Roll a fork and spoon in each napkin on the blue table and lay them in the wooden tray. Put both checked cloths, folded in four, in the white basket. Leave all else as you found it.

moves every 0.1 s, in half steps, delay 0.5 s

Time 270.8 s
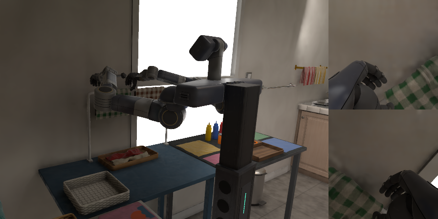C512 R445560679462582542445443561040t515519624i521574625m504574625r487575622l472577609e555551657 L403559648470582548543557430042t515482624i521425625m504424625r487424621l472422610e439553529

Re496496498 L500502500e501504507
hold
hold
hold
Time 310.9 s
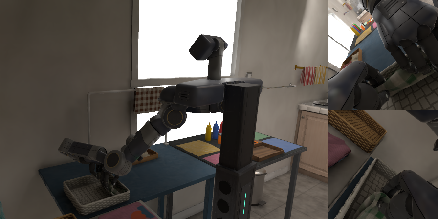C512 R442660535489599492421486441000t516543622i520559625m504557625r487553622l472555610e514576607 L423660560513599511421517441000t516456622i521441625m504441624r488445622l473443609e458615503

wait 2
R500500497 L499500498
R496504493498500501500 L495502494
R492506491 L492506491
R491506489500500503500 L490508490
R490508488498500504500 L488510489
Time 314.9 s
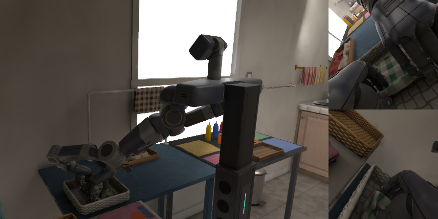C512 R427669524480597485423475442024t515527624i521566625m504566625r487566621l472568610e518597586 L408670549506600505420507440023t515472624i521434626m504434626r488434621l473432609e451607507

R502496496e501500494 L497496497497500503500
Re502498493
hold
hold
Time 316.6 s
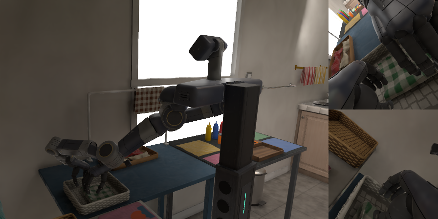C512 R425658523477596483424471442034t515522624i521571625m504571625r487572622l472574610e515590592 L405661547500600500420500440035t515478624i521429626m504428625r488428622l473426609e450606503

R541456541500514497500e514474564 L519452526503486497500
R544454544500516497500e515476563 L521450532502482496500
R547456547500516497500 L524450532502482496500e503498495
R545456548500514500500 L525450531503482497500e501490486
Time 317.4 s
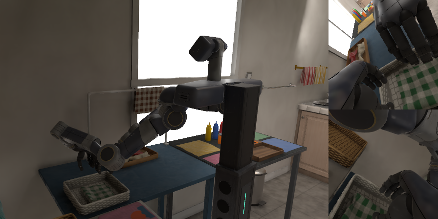C512 R438639536477596487416473452041t514519624i521575626m504575625r487575622l472577610e515566614 L410642554502600502429502430041t515481624i522426626m504425625r488424622l473422609e452607499

R550460567500518500500e543472555 L534452547507480496500
R550460570500518500500e546464550 L537452548507480496500
R551460575500520500500e553468552 L538452549507478496500
R551462577502522499500e558468551 L538452552507478496500
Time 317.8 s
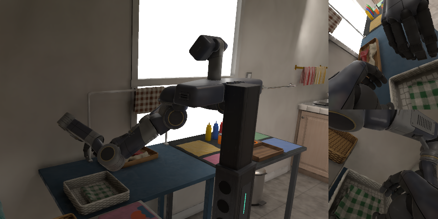C512 R447629548475596490411473463041t514519624i521575626m504575625r487575622l472577610e521562628 L416632561503600504439506421041t515481624i522426626m504425625r488424622l473422609e452607497

R550460580500522500500e564464546 L540452555507478496500
R552462582500522500500e570466544 L541454557507478496500
R550462583500522500500e576468541 L540452558507478496500
R549460584501522502500e580468538 L540452558509478498500
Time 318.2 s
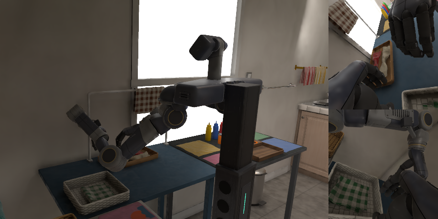C512 R457620563473596493407472476041t514519624i521575626m504575625r487575622l472577610e531556641 L423621572505599509452511413041t515481624i522426626m504425625r488424622l473422609e453608499

R547460586501522502500e586466533 L540454558509478498500
R547460586500520503500e594466526 L538454559509478498500e494498536
R547460586500520503500e598494528 L538452559510478500500
R547458586501522502500e599528532 L538452559510478500500
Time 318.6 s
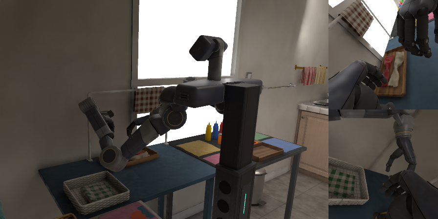C512 R468612581472596497405472492041t514519624i521575626m504575625r487575622l472577610e545549651 L431611584505599516468516407041t515481624i522425626m504425625r488424622l473422609e453610502

R544458585501522502500e592540523 L537452560510480500500
R543458584501520502500e590538514 L535454562510480500500
R542456582501518504500e590544509 L535452559508480501500
R541456585501518504500e588536500 L535452559508480501500
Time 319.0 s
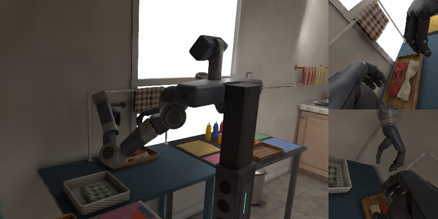C512 R479602602470595503405469509041t514519624i521575626m504575625r487575622l472577610e570543660 L440600599503597523486524404041t515481624i522425626m504425625r488424622l473422609e451608511

R541456585501520504500e586512491 L534454560510480500500
R541456585502520506500e581498482 L533456559510480500500
R537456583504518505500e576496482 L531456560510482502500
R535458583504518505500e564498481 L531456560510482502500
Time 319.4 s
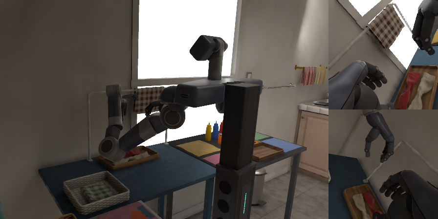C512 R487594619469595507408468522041t514519624i521575626m504575625r487575622l472577610e585549664 L446591611500596530500530404041t515481624i522425626m504425625r488424622l473422609e448605517

R533458581504518507500e556502480 L528458560510482502500
R530460581504516507500e546504480 L526462559510482502500
R529462580505516506500e536506484 L524462558510484502500
R525462578505516506500e528504487 L523464556508486504500
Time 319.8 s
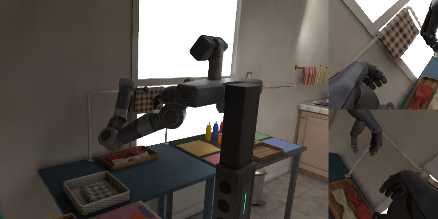C512 R496584638467593513413464535041t514519624i521575626m504575625r487575622l472577610e605553662 L453581625495593535514536408041t515481624i522425626m504425625r488424622l473422609e445598529

R523462575505516506500e520498489 L519466554508486504500
R519464573505514506500e511502494 L518468553508486504500
R515466568505514506500e506502498 L518470553507488502500
R512468568505514506500e502496499 L516472551507488502500
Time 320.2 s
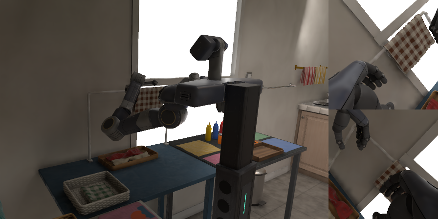C512 R503575657465591519420460545041t514519624i521575626m504575625r487575622l472577610e618553657 L459571639488591541525542413041t515481624i522425626m504425625r488424622l473422609e446589543

R509468565505514506500 L514474551508488504500
R507470562505512506500 L512472552508490504500
R504468559507512505500 L511474551507490505500
R503470560507512505500 L508476548507490505500
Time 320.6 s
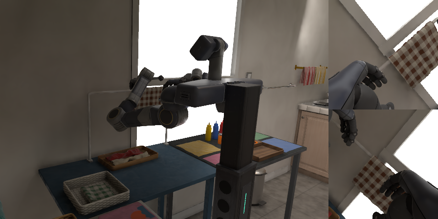C512 R509566677463589527429454553041t514519624i521575626m504575625r487575622l472577610e623554654 L464563653481588544534548419041t515481624i522425626m504425625r488424622l473422609e451579558

R499472558508512506500e484496508 L504480546508492504500
R495474553505510506500e479494509 L499484543505494503500
R493478548504508505500e478496511 L496488537504496502500
R487484541505506503500e476500512 L493492532
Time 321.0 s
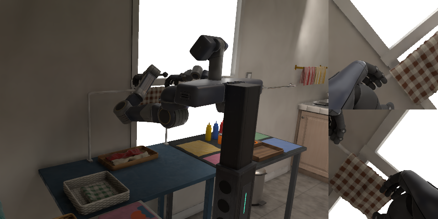C512 R511560692462586534436449558041t514519624i521575626m504575625r487575622l472577610e622553655 L466557666475585547540553425041t515481624i522425626m504425625r488424622l473422609e458573567

R484492537504504502500e472502513 L489496527503498500500
R483498532e473502512 L486500524
R484500528 L488502523
R483500524 L487502519
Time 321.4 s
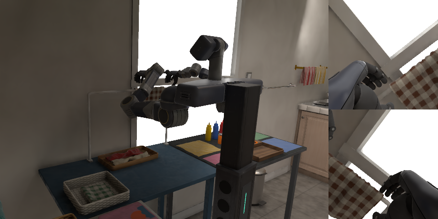C512 R510554705462583540443444561041t514519624i521575626m504575625r487575622l472577610e618552657 L467553677470582548543557429041t515481624i522425626m504425625r488424622l473422609e464568574

R485502520 L489502515
R487502516 L490502510
R492502506 L494500505
hold
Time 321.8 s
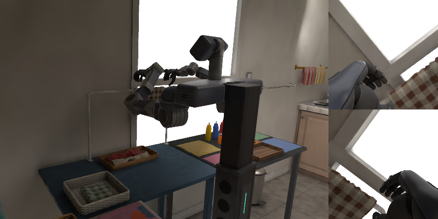C512 R507553714462582542445443561041t514519624i521575626m504575625r487575622l472577610e613552659 L464553684470582549544557431041t515481624i522425626m504425625r488424622l473422609e467566576

hold
hold
L499500496
hold
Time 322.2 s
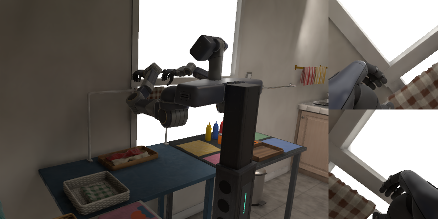C512 R504554719462582542445443561041t514519624i521575626m504575625r487575622l472577610e610553660 L462554687470582549543557431041t515481624i522425626m504425625r488424622l473422609e469566577

R497498497
R495498494 L498500494
L496500493
hold
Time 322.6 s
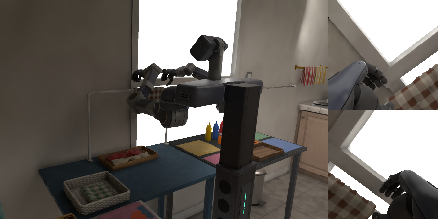C512 R504554719462582543445443561041t514519624i521575626m504575625r487575622l472577610e610553660 L462554688469582549543558431041t515481624i522425626m504425625r488424622l473422609e469566577

hold
hold
R496506498 L498506501
R490516500 L497516505
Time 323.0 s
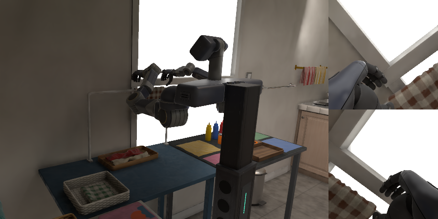C512 R503554719462582543445443561041t514519624i521575626m504575625r487575622l472577610e609553661 L461554688469582549543558431041t515481624i522425626m504425625r488424622l473422609e469566577

R488524505 L494524508
R487526506e487512506 L493526511
R489524506e493510504 L494526508
R491520505e493512504 L494522505
R491518505e487516506 L494518505
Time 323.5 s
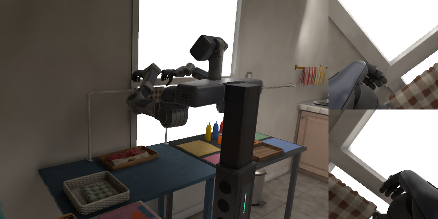C512 R503554719462582543445443561041t514519624i521575626m504575625r487575622l472577610e609553661 L461555688469582549543558431041t515481624i522425626m504425625r488424622l473422609e468566577

R491518505e488514505 L494518505
R494518505e488512505 L494516505
R495514504e494510502 L495514504
R497508503e494508502 L497510503
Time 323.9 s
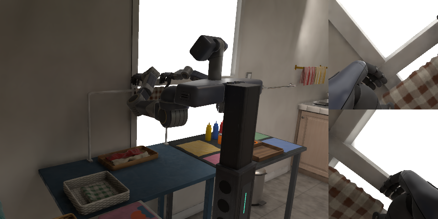C512 R500561721462582543445443561041t514519624i521575626m504575625r487575622l472577610e607556662 L459561691469582549543557431041t515481624i522425626m504425625r488424622l473422609e469569577

R497506500e496502501 L497506500
Re496502501
hold
hold
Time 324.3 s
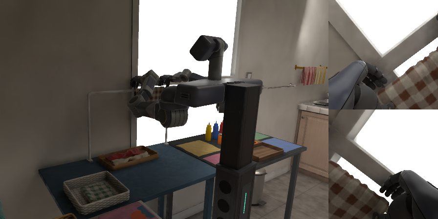C512 R498565723462582543445443561041t514519624i521575626m504575625r487575622l472577610e606558662 L458565693469582549543558431041t515481624i522425626m504425625r488424622l473422609e470570578

hold
hold
hold
hold
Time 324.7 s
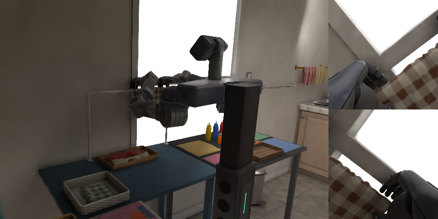C512 R498566724462582543445443561041t514519624i521575626m504575625r487575622l472577610e605559663 L457567694469582549543558431041t515481624i522425626m504425625r488424622l473422609e470571578

L503498495
hold
L501498494
L499498496
hold
Rt501504500i500498500m500499500r500498500l500499500 Lt500497500i499502500m500501500r500502500l500502500
Rt501509499i500496500m500498500 Lt501492499i499505499m500502499
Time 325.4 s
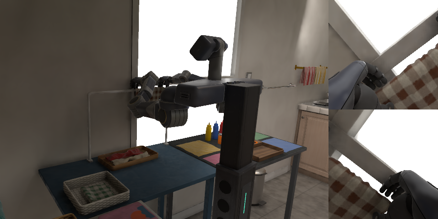C512 R498566724462582543445443561041t514519624i521575626m504575625r487575622l472577610e605559663 L458566694469582549543558431041t515481624i522425626m504425625r488424622l473422609e470571578

Rt501502500i500499500m500499500r500496500l500496500 Lt500498500i500501500m500501500r500504500l500504500
Rt500506499i500497500m500498500 Lt500495500i500503500m500502500
Rt500498500m500497500l500499500 Lt500501500i500501500m500503500
Rt500503500i500497500m500499500r500496500l501496500 Lt500498500m500501500r500501500l500501500
Rt500500501i500497500m500497500r500498500l501498500 Lt500493499i500504499m500502500r500503500l500503500
Rt500502500m500499500r500495500l500494500 Lt500501500i501500500m499500500
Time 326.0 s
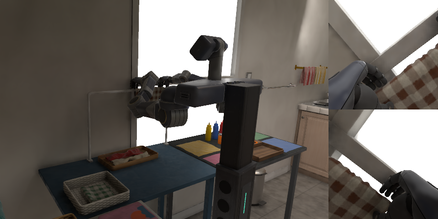C512 R498566724462582543445443561034t515524624i521573626m504574625r487574622l472576610e605559663 L458566694469582549543558431035t515477624i521429625m504426625r488426622l473424609e470571578

Rt500507498i500495499m500497499r500496500 Lt500496500i500503500m500502500r500505500l500505500
Rt500499500i500499500m500498500r500501500l500500499 Lt500503501i500500501m500503500r500501500l500501500
Rt500498500r500502500 Lt500498500i500501500m500501500r500503500l500503500
Lt500502500m500502500r500498500l500499500
Rt500500501i500499500r500495500l500496500 Lt500496500i500502500r500504500l500504500
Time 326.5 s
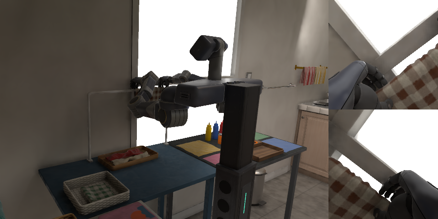C512 R498566724462582543445443561030t515526624i521569626m504571625r487569622l473571610e605559663 L458566694469582549543558431028t515473624i521431625m504428625r488430622l473428609e470571578

Rt500506499i500497499 Lt500499500m500503500r500501500l500501500
Rt500501500i500498500 Lt500497500i500501500m500501500r500504500l500503500
Rt500506498i500496499m500497499r500497500l500496500 Lt501492498i500505499m500503499r500503500l500503500
Rt500498500i500501500m499500500r500499500l500499500 Lt500501500i500501500m501500500
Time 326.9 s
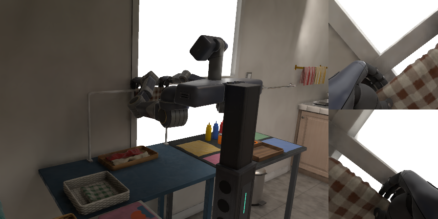C512 R498566724462582543445443561027t515526624i521568625m504568625r487568622l473570609e605559663 L458566694469582549543558431027t515473624i521432625m504430625r488433622l472431609e470571578

Rt500503500i500499500m500499500l500499500 Lt500497500i500502500m500501500r500503500l500503500
Rt500507499i500498500m500499500 Lt499502501m500502500r500499500l500499500
Rt501512497i500494499m500497499 Lt500498500m499500500r500501500l500501500
Rt501512497i500494498m500496499r500499500l500499500 Lt500493498i500505499m500502500r500502500l500502500
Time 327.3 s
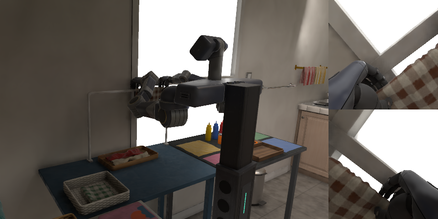C512 R498566724462582543445443561023t515529624i521565625m504568625r487563622l472566609e605559663 L458566694469582549543558431023t515471624i521434625m504433625r488435622l472433610e470571578

Rt500498500i500501500m500501500 Lt501487496i499508498m500503499
Rt500503500i500498500m500501501r500498500
Rt501509498i499495499m500499500l500499500 Lt501490497r500502499l500501500
Rt501513497i499493499 Lt501492498i500506499m500501500
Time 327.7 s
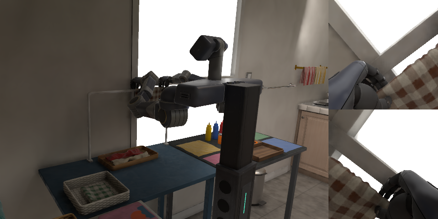C512 R498567724462582543445443561019t515532624i521564625m504567625r487562622l472564609e605559663 L458566694469582549543558431019t515469624i521436625m504434625r488437622l472435610e470571578

Rm500497499l500499500 Lt501493498
Rt501513496i500493498r500499500l500499500 Lt501490497i500507498m500502500l500501500
Ri500492498m500498500r500498500l500498500 Lt501488497i500508498
hold
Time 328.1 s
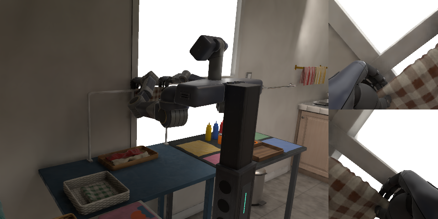C512 R498566724462582543445443561018t515532624i521563625m504565625r487561622l472563609e605559663 L458566694469582549543558431015t515466623i520436625m504436624r487439622l472438609e470571578

Lm500502499
Rt501513496r501497499 Lt501488496i500509497m500503499l500501500
R502496496m500498499 L501496494
R501494494 L501494494
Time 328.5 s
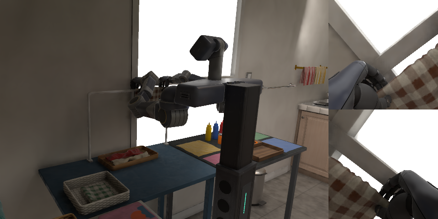C512 R498566724462582543445443561016t515533624i521563625m504563624r487560622l472562609e605559663 L458566694469582549543558431015t515467623i521437625m504437625r487439621l472439609e470571578

R502492493t501514496 L502492493
R504490492 L504490492t501487496i499509498
R504488492i500492498l500499500 L504490489
R505488491 L504488489
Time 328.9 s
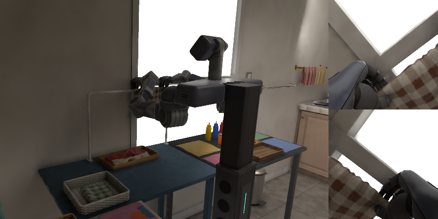C512 R498566724462582543445443561015t516533624i521563625m504563625r487559622l472561609e605559663 L458566693469582549543558431015t516466624i521437625m504437625r487439621l472440609e470571578

R505488491m500498500 L504488489m500503499l500501500
Ri500492498 L504490492
R500498497t500509497i500495498l500499500 L499498496t500490497
R498502501t500504499i500496499m500498500 L497504500m500501500
